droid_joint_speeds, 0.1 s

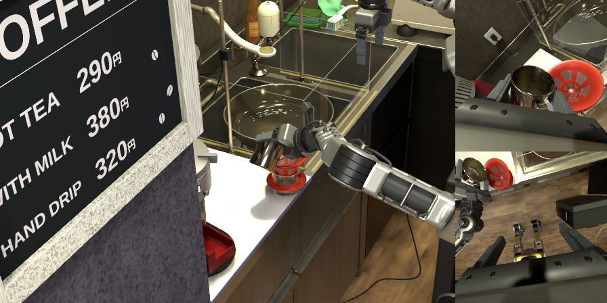R joints 147 11 -124 48 -37 115 -148, 444 -140 421, 0 0 -100, 0 -100 0, 110. L joints 120 18 -125 91 48 -41 -138, 643 41 183, 86 -19 -48, -50 -55 -67, 71. Torso joints 313. Camera -175 1511 1325, 45 -69 -57, -86 -51 -7

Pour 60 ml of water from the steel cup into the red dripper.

[0.00, 0.00, 0.00, -0.01, 0.00, 0.00, 0.00, 0.00, -0.23, 0.20, 0.14, -0.19, -0.16, 0.35, 0.21, 0.45, 0.000]
